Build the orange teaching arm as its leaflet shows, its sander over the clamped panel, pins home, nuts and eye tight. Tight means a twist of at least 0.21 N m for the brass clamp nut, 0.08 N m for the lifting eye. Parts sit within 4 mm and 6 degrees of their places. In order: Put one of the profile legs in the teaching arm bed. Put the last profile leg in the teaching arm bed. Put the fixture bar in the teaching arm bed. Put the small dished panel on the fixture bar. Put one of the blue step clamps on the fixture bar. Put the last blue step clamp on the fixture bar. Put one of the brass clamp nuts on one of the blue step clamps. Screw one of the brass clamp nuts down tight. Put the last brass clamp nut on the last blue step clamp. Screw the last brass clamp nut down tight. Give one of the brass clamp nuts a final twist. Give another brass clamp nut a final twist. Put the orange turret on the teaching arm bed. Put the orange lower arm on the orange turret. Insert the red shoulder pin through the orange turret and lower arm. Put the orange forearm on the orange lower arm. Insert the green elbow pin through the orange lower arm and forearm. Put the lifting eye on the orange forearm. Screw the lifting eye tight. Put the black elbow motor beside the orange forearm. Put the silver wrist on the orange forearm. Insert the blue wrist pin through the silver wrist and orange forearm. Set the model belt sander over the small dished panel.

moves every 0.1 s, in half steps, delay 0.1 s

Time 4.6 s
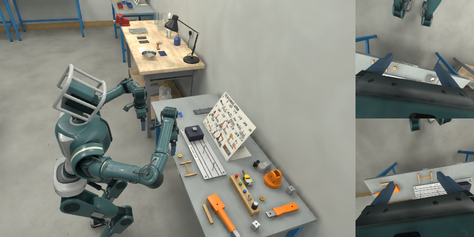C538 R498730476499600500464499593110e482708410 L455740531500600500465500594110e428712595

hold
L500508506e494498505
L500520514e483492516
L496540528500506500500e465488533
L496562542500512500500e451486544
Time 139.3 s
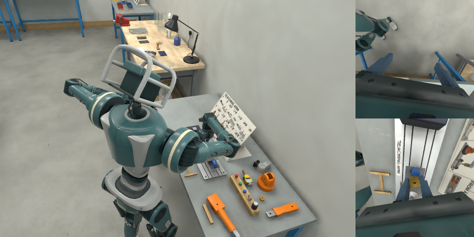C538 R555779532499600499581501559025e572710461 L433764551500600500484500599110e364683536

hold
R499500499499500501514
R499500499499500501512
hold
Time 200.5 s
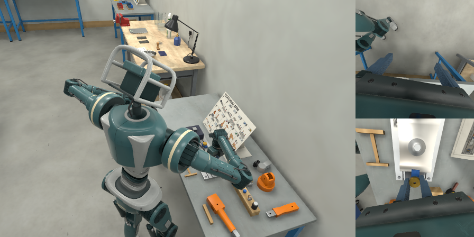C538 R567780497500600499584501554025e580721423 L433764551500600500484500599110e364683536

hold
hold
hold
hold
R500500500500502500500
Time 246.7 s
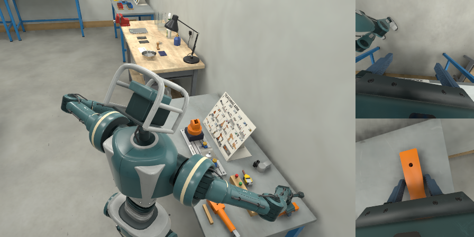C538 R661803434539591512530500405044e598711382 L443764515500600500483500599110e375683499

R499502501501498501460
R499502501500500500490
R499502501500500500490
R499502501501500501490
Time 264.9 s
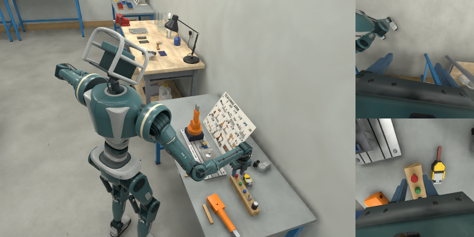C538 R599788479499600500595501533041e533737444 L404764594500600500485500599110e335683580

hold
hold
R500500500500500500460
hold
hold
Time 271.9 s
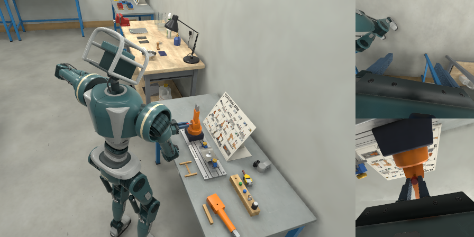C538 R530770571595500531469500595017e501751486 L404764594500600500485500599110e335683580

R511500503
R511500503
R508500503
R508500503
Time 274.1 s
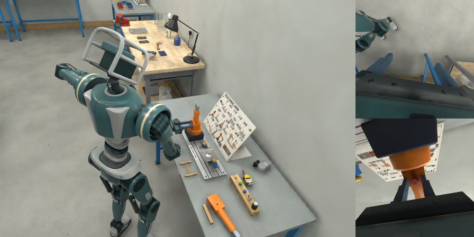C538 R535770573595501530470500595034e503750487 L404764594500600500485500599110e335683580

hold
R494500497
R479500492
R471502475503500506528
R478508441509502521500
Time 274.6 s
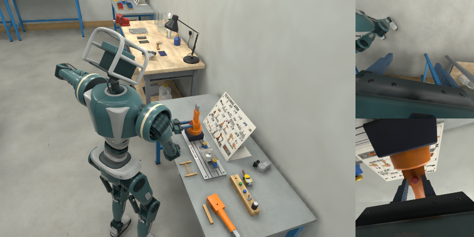C538 R533770572595500530470500595034e502750486 L404764594500600500485500599110e335683580

R496512411514506539500
R511514398517514550500
R524518395518520557500e508508407
R530520392515522560500e511502407
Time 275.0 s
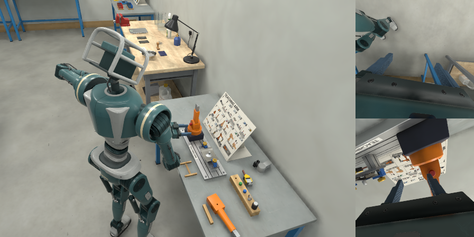C538 R531772556594522527476485596062e502754470 L404764594500600500485500599110e335683580

R533518386514522558500e511496401
R536516381511520556500e512488396
R537514379508520550500e514478393
R538512377506518544500e517468393
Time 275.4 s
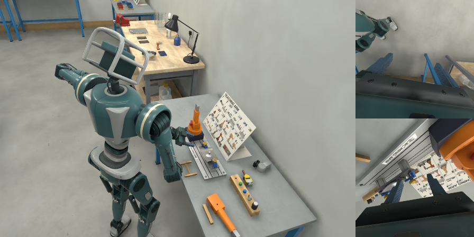C538 R538776533580557518500470595062e505753449 L404764594500600500485500599110e335683580

R539512378503518538500e517460396
R539512378499518534500
R538512377498518532500
R538512377498520530500
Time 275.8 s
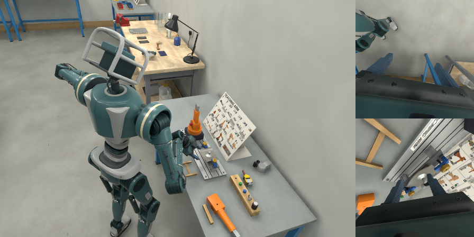C538 R546779507562578510522471593062e508745427 L404764594500600500485500599110e335683580

R539510375496520528500e501436414
R539508375496522528500e495434422
R539508378498524527500e486440433
R539508375498526527500
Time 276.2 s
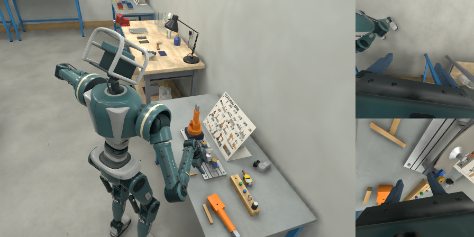C538 R554781481545589501540479589062e508732408 L404764594500600500485500599110e335683580

R539510375501528527500
R539508378505532528500
R537508379508538529500
R537510379513542529500
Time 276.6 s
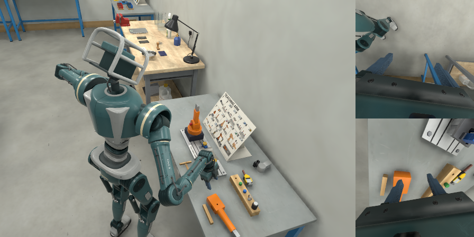C538 R562783455525597495561488579062e502723399 L404764594500600500485500599110e335683580

R536516386515544527500e490492493
R533522398511540520500e504494499
R526526420504532516500
R517528451502522511500
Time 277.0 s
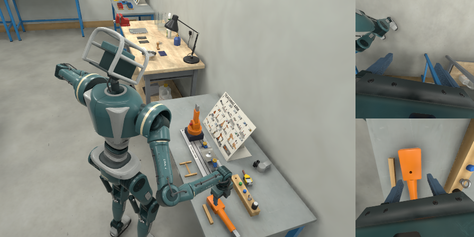C538 R569786431506600500583495556062e500721397 L404764594500600500485500599110e335683580

R508524476501514507500
R500514492
hold
R500500500
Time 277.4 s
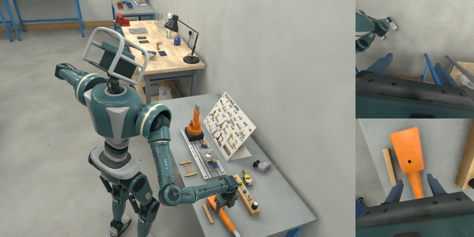C538 R571790424500600501589500546062e502722398 L404764594500600500485500599110e335683580

hold
hold
hold
R497512500499502501500
R497524500
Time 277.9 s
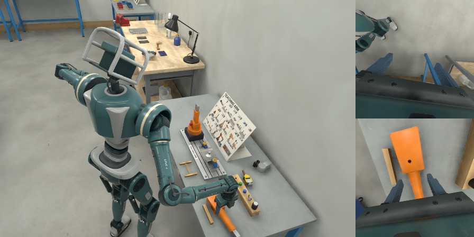C538 R571790424500600500589500546062e502722398 L404764594500600500485500599110e335683580

R499536499
R500542497
R499544499
R499540499
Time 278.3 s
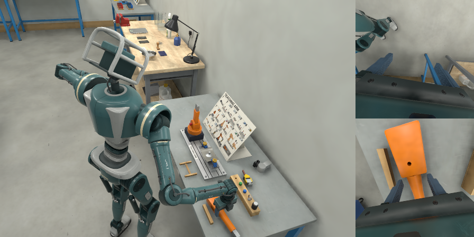C538 R571798424499600500589501545062e503724400 L404764594500600500485500599110e335683580

R500530500
R500520500
hold
R500504500
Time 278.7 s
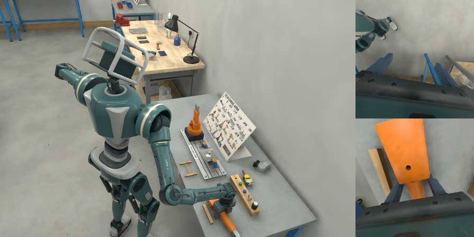C538 R571804424499600500589501545062e503727402 L404764594500600500485500599110e335683580

hold
R500500500500500500460
R500500500500500500460
R500500500500500500460
R500500500500500500460
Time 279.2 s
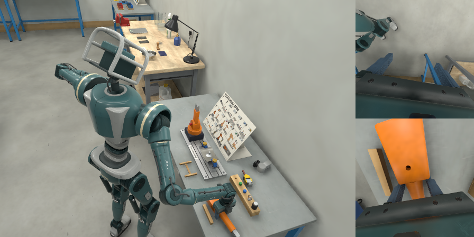C538 R571804424499600500589501545045e503727402 L404764594500600500485500599110e335683580

R500500500500500500460
hold
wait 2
R500484500
R500464503
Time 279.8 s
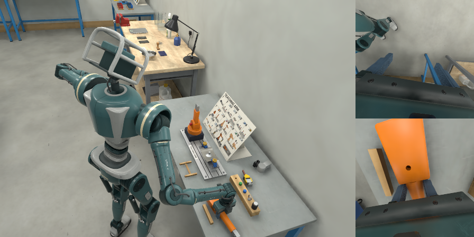C538 R571804424499600500589501545039e503727402 L404764594500600500485500599110e335683580

R502432514502500496500
R503408527503500492500e491476479
R507396548506502483500e486480480
R511396567509504475500
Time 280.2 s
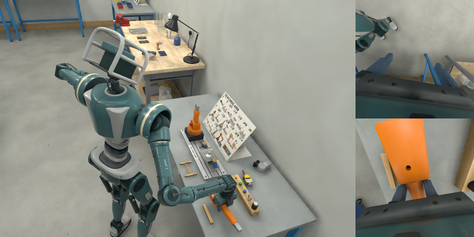C538 R571789428504600501589496545039e501723399 L404764594500600500485500599110e335683580

R513402587512504469500
R516412598512502466500
R517420608514502465500
R517426611514504465500
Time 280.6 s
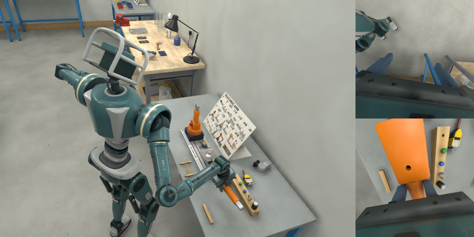C538 R574770446527596508587473542039e499724399 L404764594500600500485500599110e335683580

R516428614515504464500e526524528
R515428615515502464500e534522531
R511426616517502465500e544522538
R509428615517502465500e551524545
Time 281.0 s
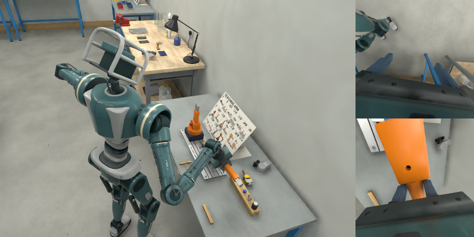C538 R578753473553583517576445534039e506731407 L404764594500600500485500599110e335683580

R504432615515502464500e554524554
R495434617515502464500e555526564
R487436620517500465500e553528574
R481442620517500465500e546532583
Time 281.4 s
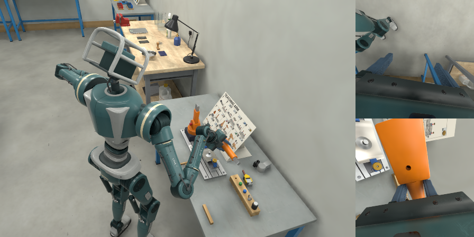C538 R578740498573564523559424526039e518736420 L404764594500600500485500599110e335683580

R473448617517500465500e533536596
R465452618517502465500e518538604
R458456616517502465500e504538606
R451460615515500464500e490534606
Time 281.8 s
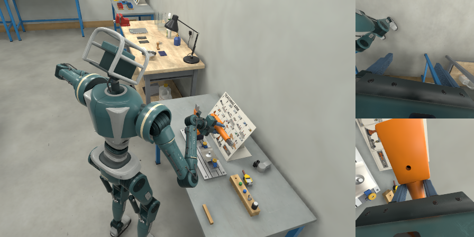C538 R572731519585544527541410517039e523742436 L404764594500600500485500599110e335683580

R446462614515500464500e481530603
R444464613517500465500e477522601
R443466614515498466500e476514600
R443470612514498468500e475508595
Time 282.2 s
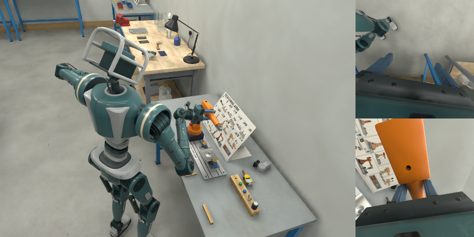C538 R561724543594518530517402507039e520748459 L404764594500600500485500599110e335683580

R448480602511498476500e475502590
R455494586508500485500e477496574
R469506560
R482514533
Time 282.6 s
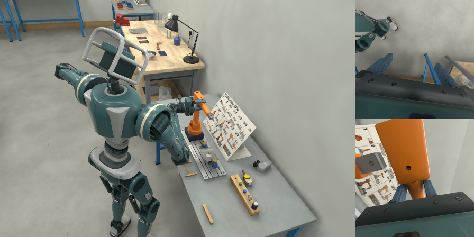C538 R551720564595501531501400500039e514749477 L404764594500600500485500599110e335683580

R494514514500498500500
hold
hold
hold
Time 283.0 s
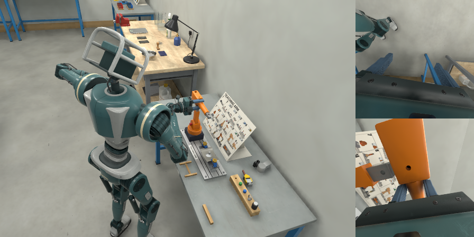C538 R550723567595501532501400500039e512748481 L404764594500600500485500599110e335683580

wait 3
R500500497
R501504499
R501508499
R501510499
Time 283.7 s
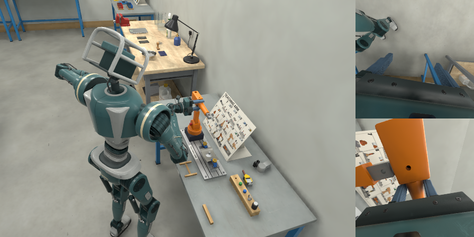C538 R550723566595501531501400500039e512749480 L404764594500600500485500599110e335683580

R500510500
R500508500
R500508500
R500510500
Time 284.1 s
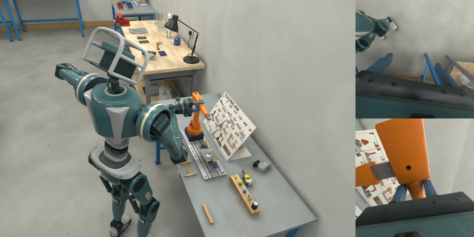C538 R550726566595501531501400500039e512749479 L404764594500600500485500599110e335683580

R500510500
R500510500
R500510500
R499510499
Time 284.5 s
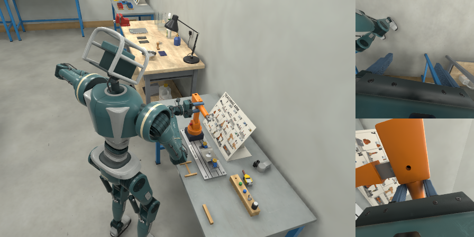C538 R550728566595501531501400500039e512749479 L404764594500600500485500599110e335683580

R499510499
R500510500
R500510500
R500508500
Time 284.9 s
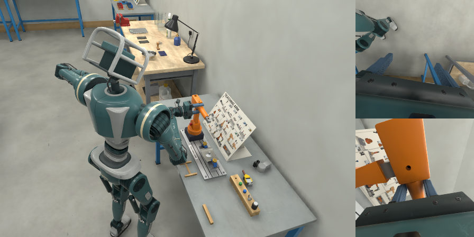C538 R550730566595501531501400500039e511750478 L404764594500600500485500599110e335683580

R500508500
R500510500
R499510499
R499510499
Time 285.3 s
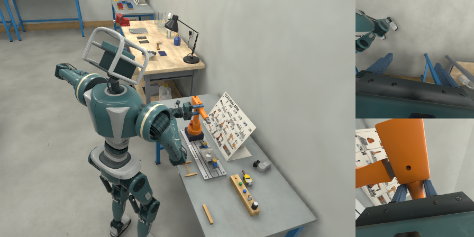C538 R550733566595501531501400500039e511750477 L404764594500600500485500599110e335683580

R500508500
R500510500
R500510500
R500510500
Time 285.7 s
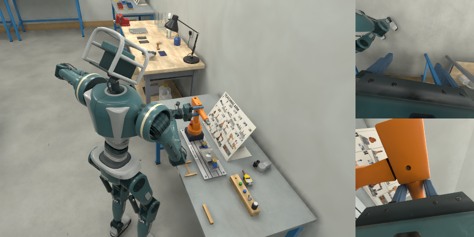C538 R550735566595501531501400500039e510750477 L404764594500600500485500599110e335683580

R500506500
hold
hold
R500504500500500500518
hold
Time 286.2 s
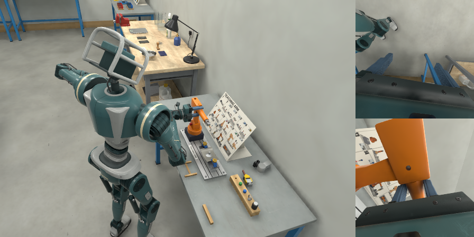C538 R550736566595500531501400500039e510750477 L404764594500600500485500599110e335683580

hold
hold
R492500497e503500500
R479500492e497502497
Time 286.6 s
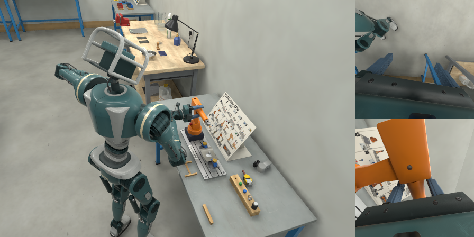C538 R550736566595500531501400500057e510750476 L404764594500600500485500599110e335683580

R462498486e486506494
R445500480e476510489
R450508459497500503484e478512471
R474520428494500508500e491512437
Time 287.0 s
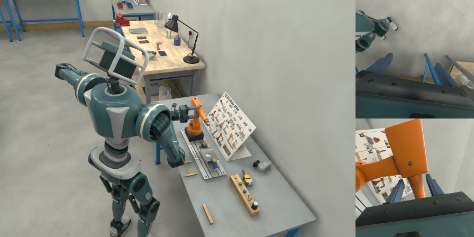C538 R543736564595500532501400500057e508751475 L404764594500600500485500599110e335683580

R501532402485500517500e504508411
R520542390477500528500e513500397
R532546388471498536500e519488394
R537546388469496540500e524478395
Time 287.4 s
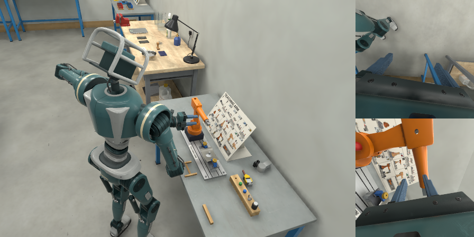C538 R541742545594515531513401510041e508753458 L404764594500600500485500599110e335683580

R541546389469496540500e530466395
R546546394471494539500e537454396
R548546400472492537500e542442402
R549544407472492537500e545434408
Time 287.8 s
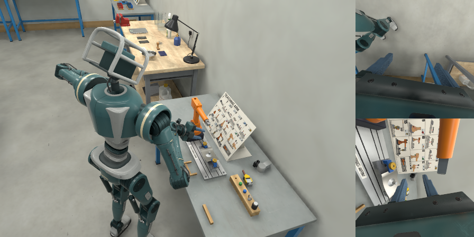C538 R549752522584547528539413531041e514746436 L404764594500600500485500599110e335683580

R551540417473492536500e543426421
R555536424476490533500e540422429
R557536427478490535500e537420437
R563538427478488538500e535420447
